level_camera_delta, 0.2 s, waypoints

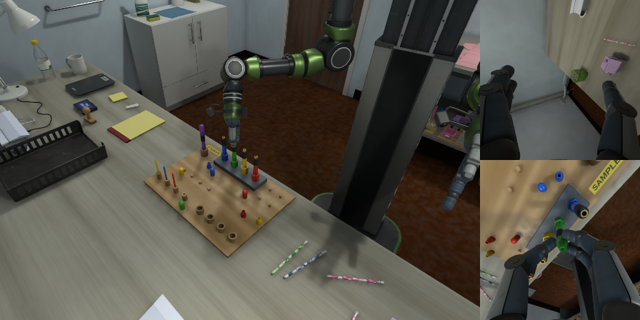R -26 631 842, 1 100 1, 4 -2 100, 8, tips 0 -13 146, 12 12 147, -12 13 147. L 367 369 352, -52 51 -69, 31 86 41, 126, tips 0 75 145, 12 -74 147, -12 -74 147. Base. Camera 775, 0 65 76, 100 1 0

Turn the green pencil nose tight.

R499501499500571501492t500508497i500496498m500494498 L500500500 B500500500
